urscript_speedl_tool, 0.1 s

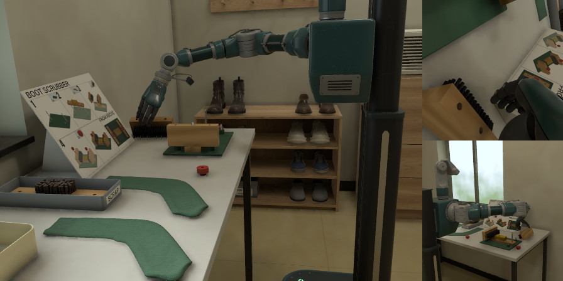R -252 335 1542, -44 83 35, -13 33 -94, 76, tips 15 1 124, 21 92 125, 4 92 125, -12 93 122, -28 94 107. Base. Camera 1176, -1 27 96, 100 5 0

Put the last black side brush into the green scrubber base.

speedl(in_tool([0.037, 0.022, 0.075, 0.22, 0.00, -0.12]), a=5)
rq_move(73)
set_thumb([0.000, 0.030, 0.000])
set_index([0.000, -0.036, 0.000])
set_middle([0.000, -0.026, 0.000])
set_ring([0.000, -0.025, 0.000])
set_little([0.000, -0.018, 0.007])
set_base([0.000, 0.000, 0.00])
